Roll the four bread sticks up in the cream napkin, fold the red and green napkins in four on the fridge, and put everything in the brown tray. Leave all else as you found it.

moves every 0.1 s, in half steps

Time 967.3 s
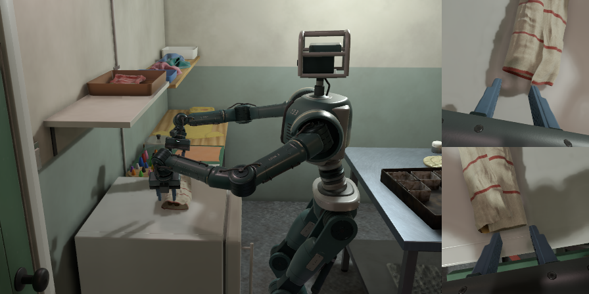C519 R449676705491589455400491503047e527625747 L450677625499589545600500502047e517634569

R518506506495496493500 L519502491504500500500
R519508504496494491505 L518504492504500500505
R520510502494494490500 L517508494507500500500e516502477
R516512500493496491500 L519510495
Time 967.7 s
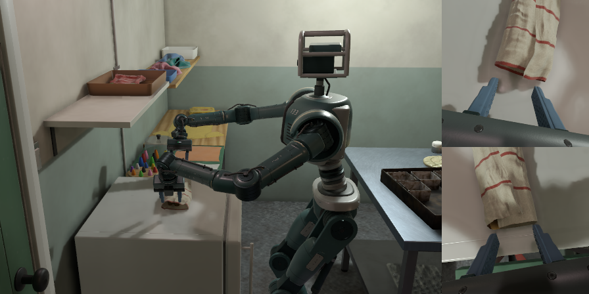C519 R453678706498587451400497499053e527626747 L454678624499588548600500503053e521635564

R513510501497498494500 L516508496504500500500
R509508501499498495500 L511506497
R504504500499498497500 L505504499
R502502501498498499503 L500502500500500500503
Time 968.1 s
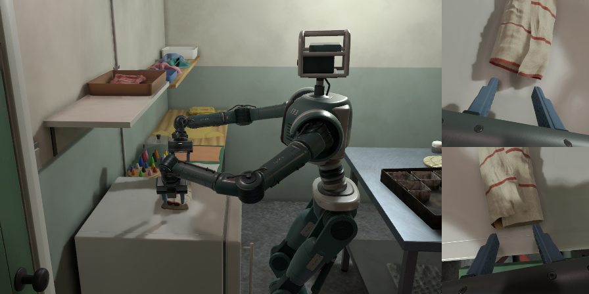C519 R455679706501587450400500497053e527627747 L456679623499587550600500502053e523636561

R500500500500500500500
L500500500
hold
hold
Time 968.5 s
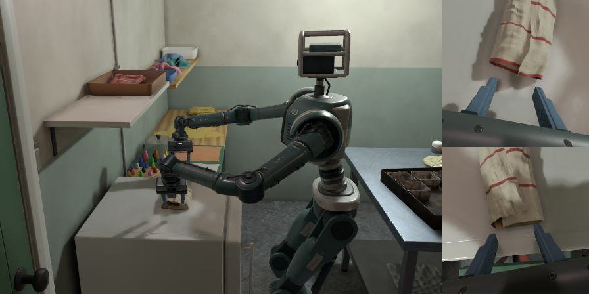C519 R455679706501587450400500498056e527627747 L456679623499587550600500502056e523636561

R500494493504500500504
R502488485509500501513
R503482476513500501500
R501480470516500500509
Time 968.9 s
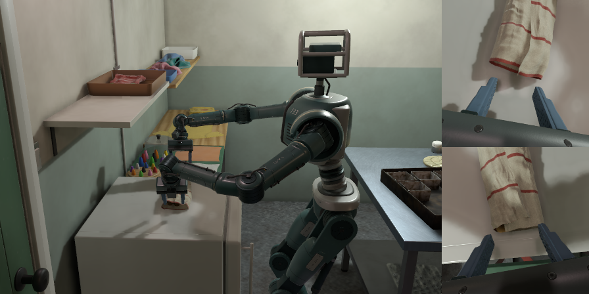C519 R455676702501590457400500498073e527625746 L456679623499587550600500502056e523636561

R501478466516500500500
R503482467518500501509
R503486467518500501500
R501492466518500501505
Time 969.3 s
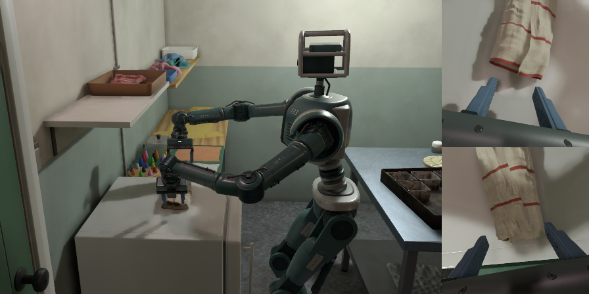C519 R455673695500595469400500498090e524621742 L456679623499587550600500502056e523636561

R501496463516500500500
R502500464514500499503
R502500464512500500500
R503500463512500500504
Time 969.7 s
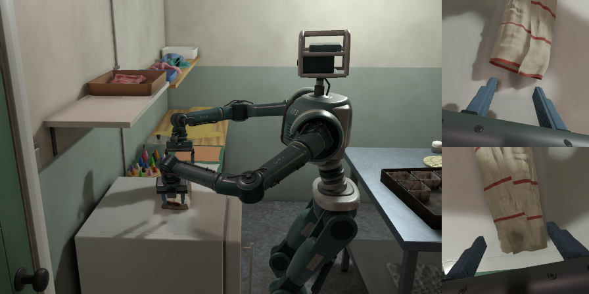C519 R456672687501598479400500498098e522618734 L456679623499587550600500502056e523636561

R503502463512500500500
R502504462512500500503
R502504462511500502500
R502504462511500502504
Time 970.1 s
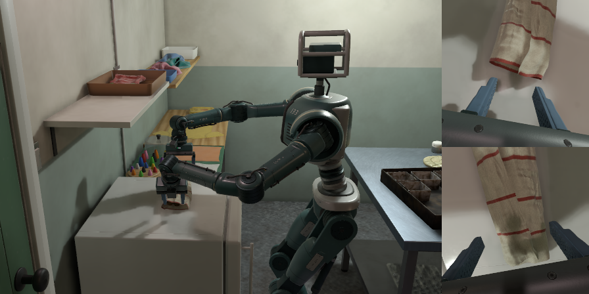C519 R456673679500599487400500498105e520617726 L456679623499587550600500502056e523636561

R502504462512500500500
R503506460512500500503
R503508460512500500500
R503510463512500500500
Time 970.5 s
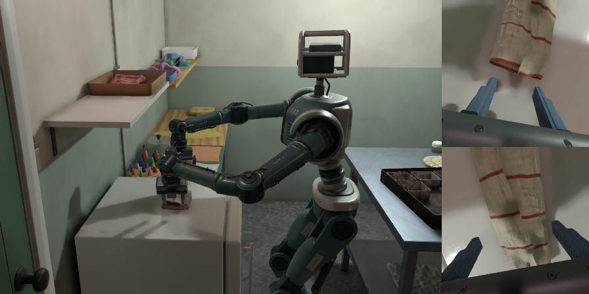C519 R457675670501600496400501498108e519616714 L456679623499587550600500502056e523636561

R503508467509500501500
R503506476506500501500
R502504489
hold
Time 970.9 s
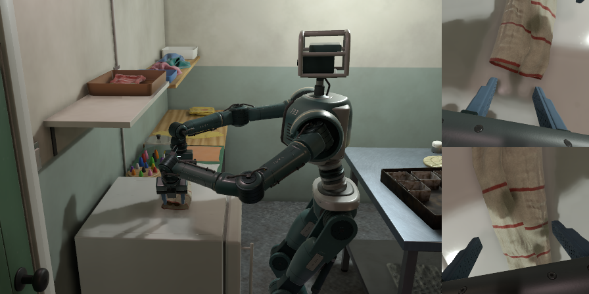C519 R457676666500600500400500498108e520616706 L456679623499587550600500502056e523636561

hold
hold
R498508499
R496514500
R493522500502500501500
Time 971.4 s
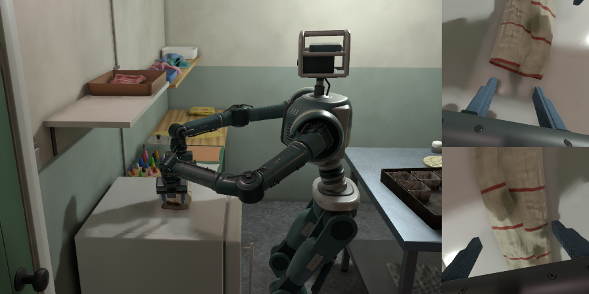C519 R457677666500600500400500498108e520617705 L456679623499587550600500502056e523636561

R493524500501500503500
R496526500
R497528501
R498528499
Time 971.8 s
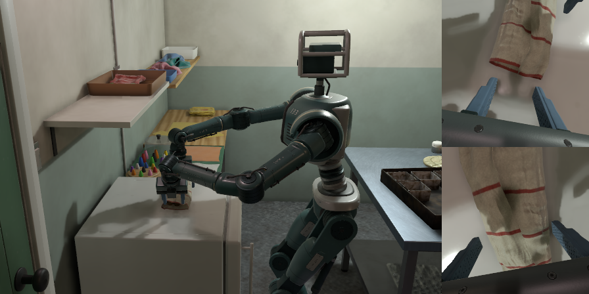C519 R456683666499600500400499498108e521619703 L456679623499587550600500502056e523636561

R498528499
R500528500
R502526501
R500520500
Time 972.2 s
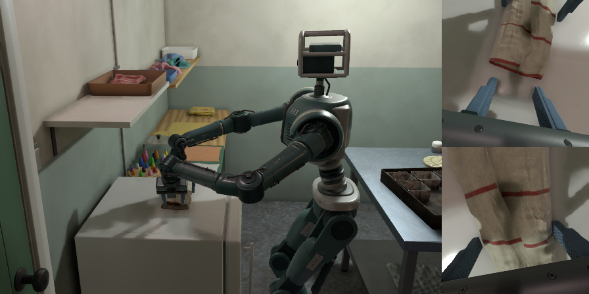C519 R456689666499600500400499498108e522622701 L456679623499587550600500502056e523636561

R500516500
R500508500
hold
hold
hold
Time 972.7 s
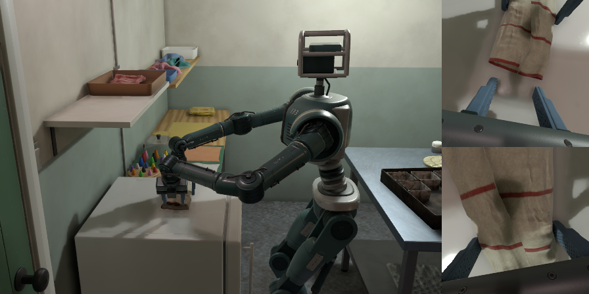C519 R456691666499600500400499498108e522623700 L456679623499587550600500502056e523636561

R500500500499500502497
hold
R500500500500500500497
R501500498
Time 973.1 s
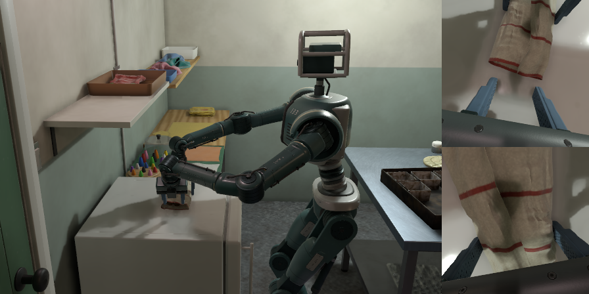C519 R456691666498600500400498498103e522623701 L456679623499587550600500502056e523636561

R501500498500500500497
hold
hold
hold
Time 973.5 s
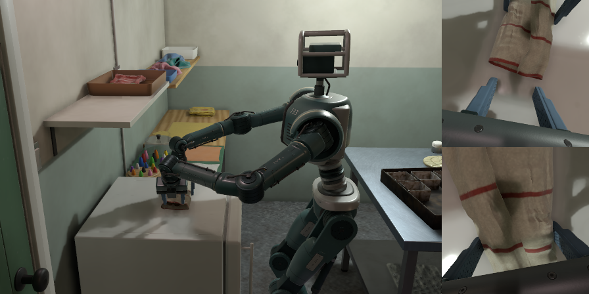C519 R456691666498600500400498498100e522623701 L456679623499587550600500502056e523636561

R500500500500500500497
hold
R500500500500500500497
hold
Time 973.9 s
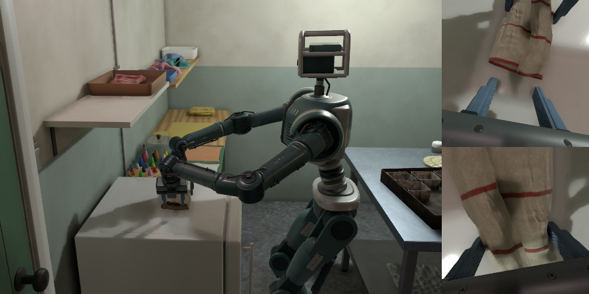C519 R456691666498600500400498498094e522623701 L456679623499587550600500502056e523636561

hold
hold
R500500500500500500497
R503500499
hold
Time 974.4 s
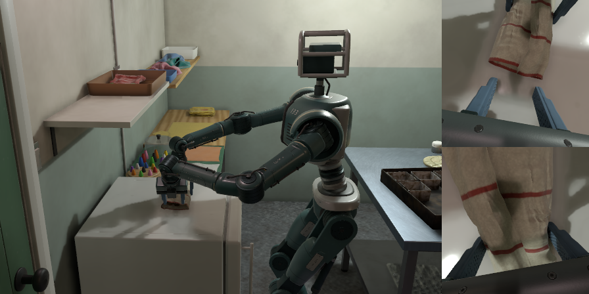C519 R456691666498600500400498498091e522623701 L456679623499587550600500502056e523636561

hold
hold
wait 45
R500500500500500500497
hold
